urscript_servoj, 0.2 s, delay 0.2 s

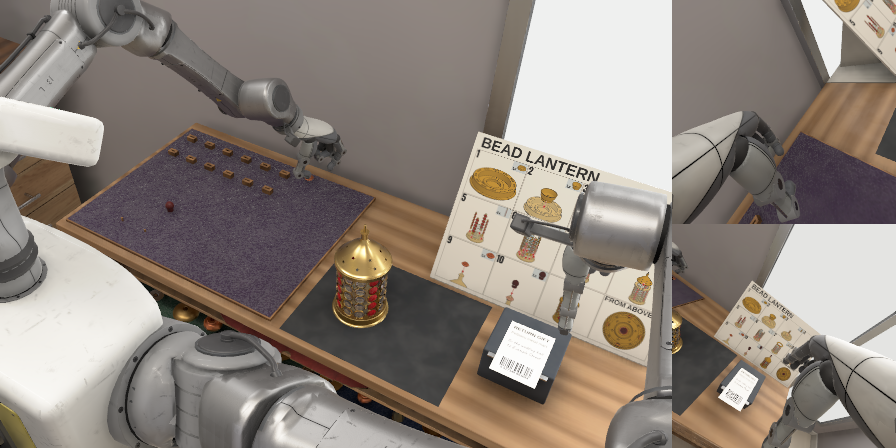R joints 62 121 -61 109 -71 51 -172, 474 -499 322, 0 0 -100, 100 0 0, 104, tips 9 -10 133, 25 112 135, 6 113 135, -11 113 131. L joints 112 31 -147 80 3 3 146, 764 59 107, 0 0 -100, -89 45 0, 25, tips 15 -20 123, 17 -76 123, 7 -47 80, -11 -43 71. Torso joints 679. Base. Camera -176 -509 939, 65 37 -67, 50 -86 2
servoj([1.0817, 2.1175, -1.0582, 1.8987, -1.2370, 0.8950, -3.0036]) # right
rq_move(0) # right
set_thumb([0.009, -0.010, 0.133]) # right
set_index([0.025, 0.112, 0.135]) # right
set_middle([0.006, 0.113, 0.135]) # right
set_ring([-0.011, 0.113, 0.131]) # right
servoj([1.9508, 0.5353, -2.5706, 1.3903, 0.0504, 0.0492, 2.5534]) # left
rq_move(192) # left
set_thumb([0.015, -0.020, 0.123]) # left
set_index([0.017, -0.076, 0.123]) # left
set_middle([0.007, -0.047, 0.080]) # left
set_ring([-0.011, -0.043, 0.071]) # left
set_torso([0.679])
set_base([0.000, 0.000, 0.0000])

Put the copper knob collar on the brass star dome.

servoj([1.0818, 2.1191, -1.0600, 1.8986, -1.2345, 0.8939, -3.0064]) # right
set_middle([0.007, 0.113, 0.135]) # right
servoj([1.7727, 0.5175, -2.5802, 1.0755, -0.0781, 0.1598, 2.7380]) # left
rq_move(214) # left
set_thumb([0.015, -0.028, 0.121]) # left
set_index([0.018, -0.069, 0.121]) # left
set_middle([0.007, -0.047, 0.078]) # left
set_ring([-0.011, -0.043, 0.069]) # left
set_base([0.000, 0.000, -0.0003])
